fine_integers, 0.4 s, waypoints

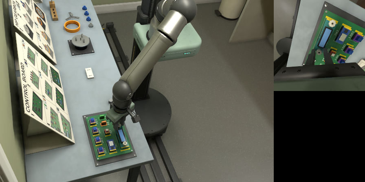R 484 -359 48, 0 0 -100, 46 -89 0, 25. Base. Camera 1128 -618 1087, -59 29 -76, 31 94 11
48382,-35944,4814,30517,7430,-41,2482,0,0,0

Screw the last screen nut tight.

48366,-35909,4908,23747,20653,1,2481,-7,-1,0
